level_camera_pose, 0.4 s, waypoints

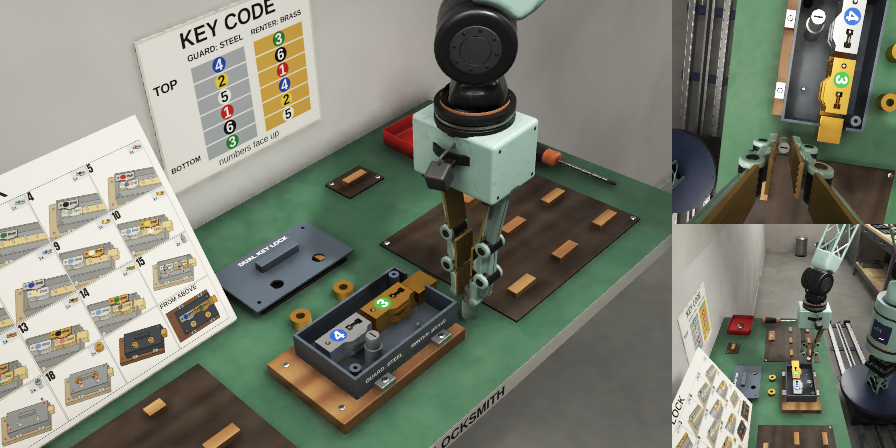R 119 692 809, 0 100 0, -69 0 72, 17. Base. Camera 750, -5 59 81, 100 8 0
R530673452500600500431500572017 B500500500

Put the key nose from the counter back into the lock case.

R530661452500600500431500572000
